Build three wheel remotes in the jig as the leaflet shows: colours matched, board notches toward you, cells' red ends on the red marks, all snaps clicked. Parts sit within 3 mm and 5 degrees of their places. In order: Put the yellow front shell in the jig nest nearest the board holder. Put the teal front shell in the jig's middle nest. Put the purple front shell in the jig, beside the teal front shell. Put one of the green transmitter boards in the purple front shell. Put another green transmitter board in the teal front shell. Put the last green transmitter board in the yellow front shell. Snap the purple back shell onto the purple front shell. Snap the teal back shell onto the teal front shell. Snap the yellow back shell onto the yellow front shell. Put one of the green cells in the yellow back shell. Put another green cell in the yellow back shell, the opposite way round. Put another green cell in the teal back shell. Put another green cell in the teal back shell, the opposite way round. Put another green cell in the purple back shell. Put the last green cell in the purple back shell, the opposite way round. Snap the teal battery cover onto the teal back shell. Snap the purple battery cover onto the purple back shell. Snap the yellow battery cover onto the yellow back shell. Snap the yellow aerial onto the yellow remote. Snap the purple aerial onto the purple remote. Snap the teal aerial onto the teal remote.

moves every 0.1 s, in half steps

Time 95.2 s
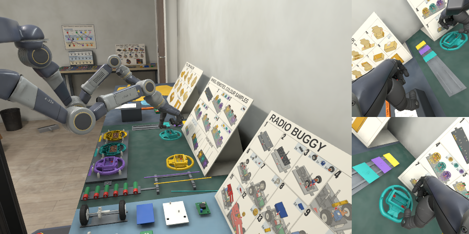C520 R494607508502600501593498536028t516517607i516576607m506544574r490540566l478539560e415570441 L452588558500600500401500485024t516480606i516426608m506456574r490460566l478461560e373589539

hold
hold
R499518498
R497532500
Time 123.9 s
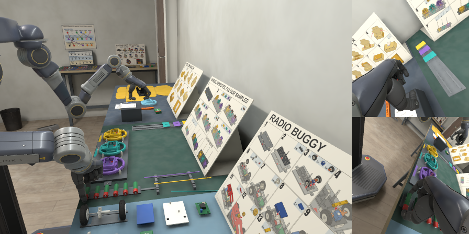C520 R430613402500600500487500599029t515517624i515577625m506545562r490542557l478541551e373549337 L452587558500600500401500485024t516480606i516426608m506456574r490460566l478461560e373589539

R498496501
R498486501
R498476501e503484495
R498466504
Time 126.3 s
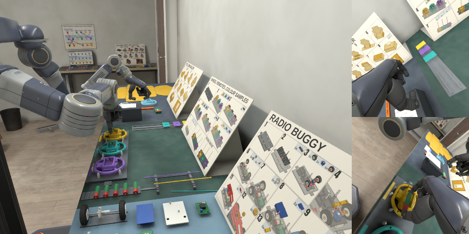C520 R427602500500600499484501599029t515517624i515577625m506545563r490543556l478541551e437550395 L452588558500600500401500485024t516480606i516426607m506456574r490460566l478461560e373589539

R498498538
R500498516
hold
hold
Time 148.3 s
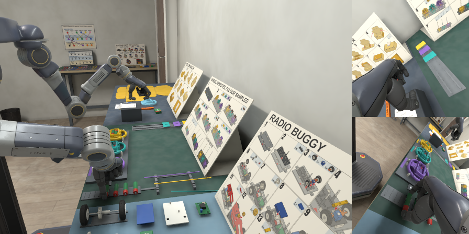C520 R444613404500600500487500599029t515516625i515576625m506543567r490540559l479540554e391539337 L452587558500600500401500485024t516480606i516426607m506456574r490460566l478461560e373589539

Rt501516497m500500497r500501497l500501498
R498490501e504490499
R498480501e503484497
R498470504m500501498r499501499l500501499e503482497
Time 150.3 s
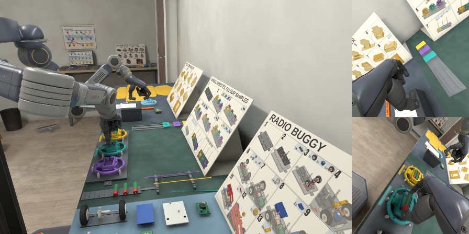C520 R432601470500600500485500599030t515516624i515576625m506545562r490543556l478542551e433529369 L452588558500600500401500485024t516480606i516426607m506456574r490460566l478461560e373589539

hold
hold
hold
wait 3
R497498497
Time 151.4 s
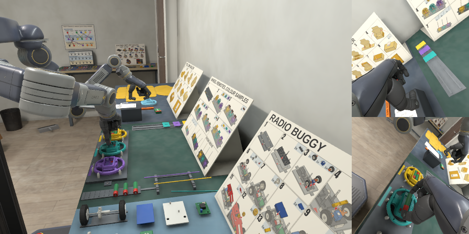C520 R432601470500600500485500599030t515516624i515576625m506545562r490543556l478542551e433529370 L452587558500600500401500485024t516480606i516426607m506456574r490460566l478461560e373589539

R497514505
R498514504
R498512501t500512498i502488498
Rt500504500i501496500
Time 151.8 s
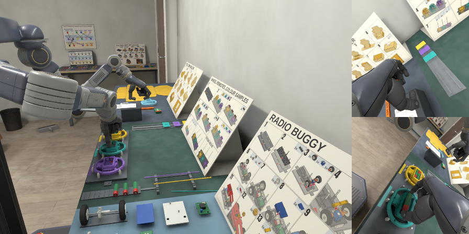C520 R432604471500600500485500599030t515516624i515576626m506545562r490543556l478542551e434531371 L452587558500600500401500485024t516480606i516426607m506456574r490460566l478461560e373589539

Rt500499500i500501500
Rt500498500i499502500
Rt500497500i499503500
Rt500496500i500504500
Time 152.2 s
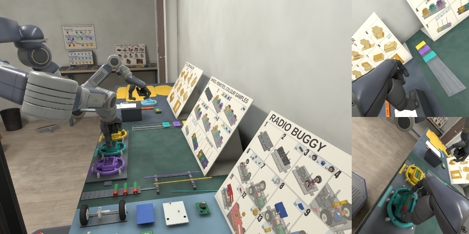C520 R432604471500600500485500599034t515513624i514579626m506545562r490543556l478542551e434531371 L452587558500600500401500485024t516480606i516426607m506456574r490460566l478461560e373589539

Rt500498500m500500501r500499501l500500501
Rm500499505r500498504
Rm500498507r500499503l501498505
Rm500498508r500499506l500499503
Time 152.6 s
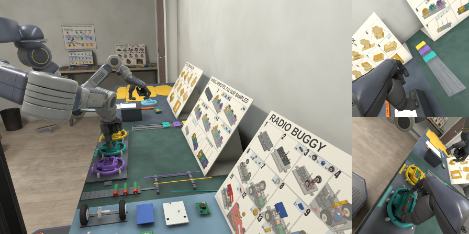C520 R432604470500600500485500599036t515511624i515582626m506543568r490542559l478540554e434531371 L452587558500600500401500485024t516480606i516426607m506456574r490460566l478461560e373589539

Rm500500506r500499505
Rm500501504r500500504l501498503
Rr500500502l501498503
R497498497m500500501r500500502l501499503
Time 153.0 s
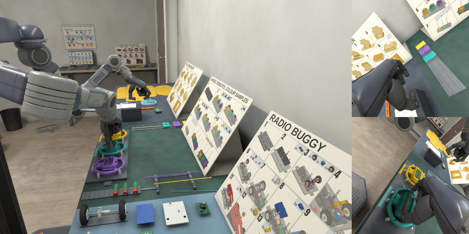C520 R432604470500600500485500599037t515511624i515582626m506544573r490541564l479538558e434531371 L452587558500600500401500485024t516480606i516426607m506456574r490460566l478461560e373589539

R499488493500508500500m500500501
R503480485499522498500
R507484468499542498500r500499501l500500501
R511492454498560501500
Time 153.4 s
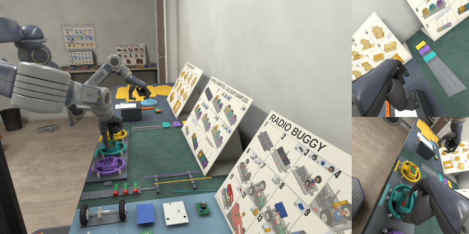C520 R433602465500600499508501600037t515511624i515582626m506544574r490540566l479539559e432526367 L452587558500600500401500485024t516480606i516426607m506456574r490460566l478461560e373589539

R513498444500572500500e454532440
R515498440500580500500
R519496439502586499500
R519496436500590500500
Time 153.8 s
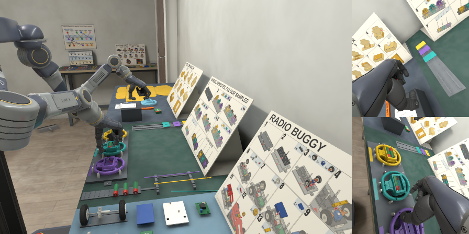C520 R437601453500600500563500577037t515511624i515582626m506544574r490540566l479539559e420537355 L452587558500600500401500485024t516480606i516426607m506456574r490460566l478461560e373589539

R521496435499592498500e454576486
R521498435499594498500e470566502
R519498433499594498500e482562516
R519498433497592500500e492558525
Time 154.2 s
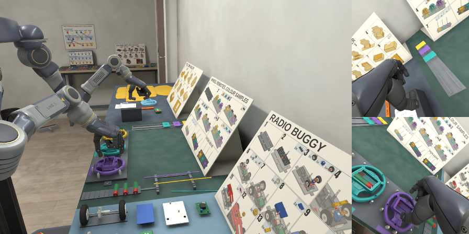C520 R442600438500600501598500519037t515511624i515582626m506544574r490540566l479539559e411552353 L452587558500600500401500485024t516480606i516426607m506456574r490460566l478461560e373589539

R518500432498592501500e496554532
R517502433498592501500e500552537
R517502433498592501500e501550541
R517502433497590503500e506538537
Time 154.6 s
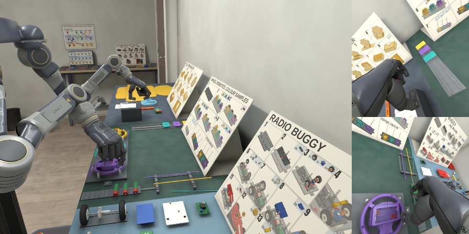C520 R446600424501600501588500452037t515511624i515582626m506544574r490540566l479539559e410564360 L452587558500600500401500485024t516480606i516426607m506456574r490460566l478461560e373589539

R513502441497580503500e540474516
R511502451498568501500e564416498
R512502456497562500500e561404495
R514508454498564501500e543428501
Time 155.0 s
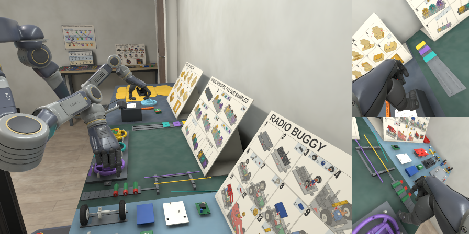C520 R449601413501600500553500415037t515511624i515582626m506544574r490540566l479539559e419552360 L452587558500600500401500485024t516480606i516426607m506456574r490460566l478461560e373589539

R512514453498566501500e524456500
R509516458500556500500e511476501
R508516469500542500500e504490499
R503510482500524500500
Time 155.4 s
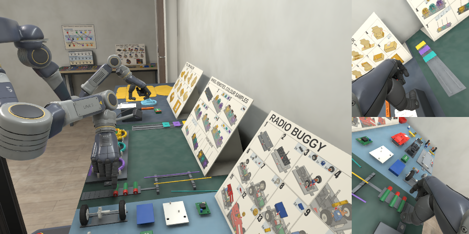C520 R452605405500600500518500402037t515511624i515582626m506544574r490540566l479539559e422545360 L452587558500600500401500485024t516480606i516426607m506456574r490460566l478461560e373589539

hold
R499500498
R500500500500500500500
hold
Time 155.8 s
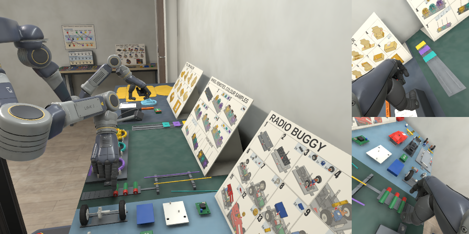C520 R452605405500600500516500401037t515511624i515582626m506544574r490540566l479539559e422546360 L452587558500600500401500485024t516480606i516426607m506456574r490460566l478461560e373589539

hold
R496508501e505492503
R495522504e511486507
R497526503e511488507
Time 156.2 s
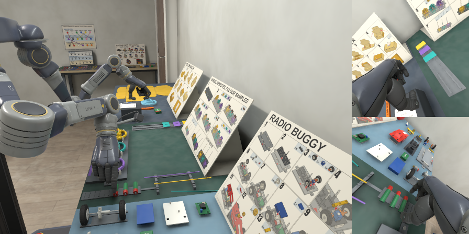C520 R452608405500600500516500401037t515511624i515582626m506544574r490540566l479539559e423544361 L452587558500600500401500485024t516480606i516426607m506456574r490460566l478461560e373589539

R496524501
R496520501
R497520500
R497514500
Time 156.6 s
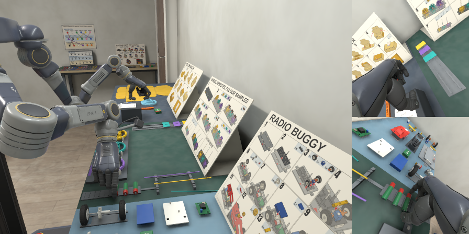C520 R451613405500600500516500401037t515511624i515582626m506544574r490540566l479539559e423546362 L452587558500600500401500485024t516480606i516426607m506456574r490460566l478461560e373589539

hold
hold
Rt500505500i500495500
hold
Rt500505500i500495500
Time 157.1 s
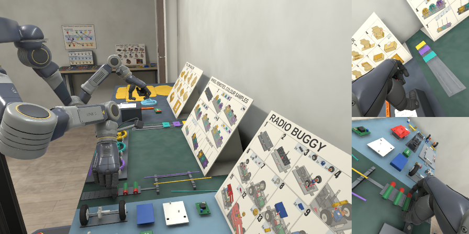C520 R451613406500600500516500401032t515514624i515578626m506544574r490540566l479539559e423546362 L452587558500600500401500485024t516480606i516426607m506456574r490460566l478461560e373589539

Rt500499500
Rt501504499i501494499m500500499r500500499
Rt501510499i501489499m500500497r500500497l501501498
Rt501516498i502486498
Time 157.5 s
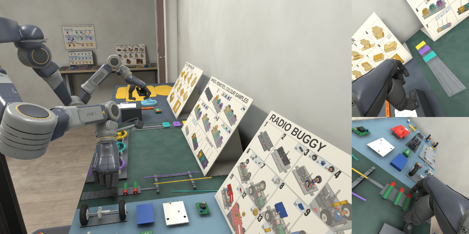C520 R451613406500600500516500401030t515515624i515576625m506544573r490540565l479539559e423546362 L452587558500600500401500485024t516480606i516426607m506456574r490460566l478461560e373589539

Rm500500497r500500497l501500497
Rt500516498i501485497m500500497r500500497l500500497
Rm500500497r500500497
Rt501516498m500500497r500500497l500500498
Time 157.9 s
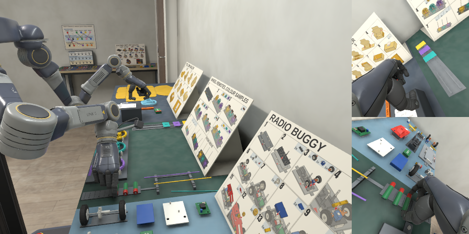C520 R451613406500600500516500401029t515516624i515576625m506544569r490540561l479539555e423546362 L452587558500600500401500485024t516480606i516426607m506456574r490460566l478461560e373589539

Rm500500497r500500497l500501498
hold
R500490500m500500497r500501498l500501498e506488500
R500466500e516458500
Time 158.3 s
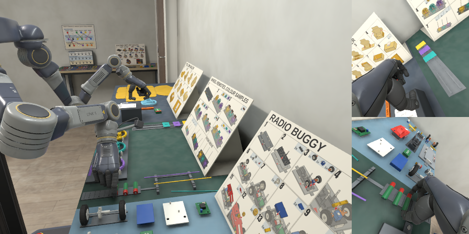C520 R451613406500600500516500401029t515516625i515576625m506544566r490540558l479540553e424545362 L452587558500600500401500485024t516480606i516426607m506456574r490460566l478461560e373589539

R500440500e523426499
R497420500m500501498r500501499l500501499e523398499
R497416500e518390503
R498430501e511410509
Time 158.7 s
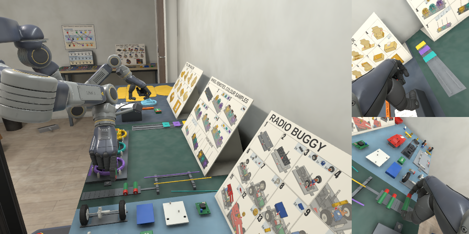C520 R452597405501600500516500401030t515516625i514576625m506545563r490541557l478541552e428525362 L452587558500600500401500485024t516480606i516426607m506456574r490460566l478461560e373589539

R498452501r499501499e504436507
R499476498
hold
hold
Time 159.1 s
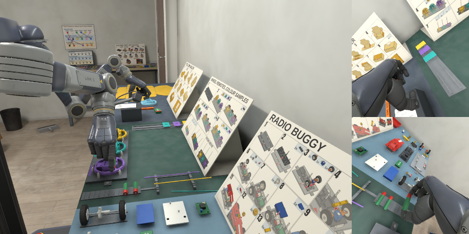C520 R451591405500600500516500401030t515516625i514576625m506545563r490542556l478542551e428517362 L452587558500600500401500485024t516480606i516426607m506456574r490460566l478461560e373589539

hold
R497498503
R498500510500494500500
R497502521500486500500
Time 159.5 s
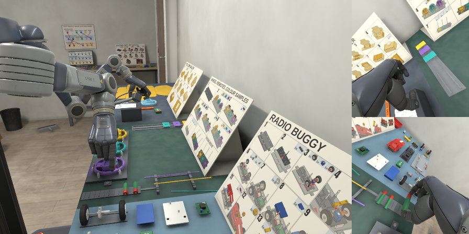C520 R451591407500600500519500402030t515516625i514576625m506545563r490542556l478542551e429517363 L452587558500600500401500485024t516480606i516426608m506456574r490460566l478461560e373589539

R494504536500478500500e514522517
R493504551500468500500e519530526
R491504563500458500500e524530532
R486502575500450500500e524538540
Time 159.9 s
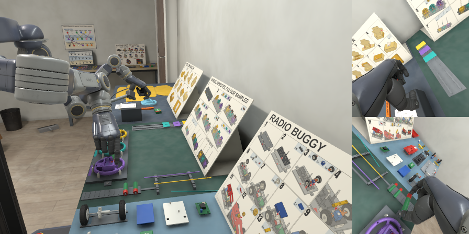C520 R450592419500600500545500410030t515516625i514576625m506545563r490542556l478542551e433522368 L452587558500600500401500485024t516480606i516426607m506456574r490460566l478461560e373589539

R481502585500440500500e522546541
R478498585500434500500e517544538
R477494580502434499500e512538532
R476492573502434499500e505540525
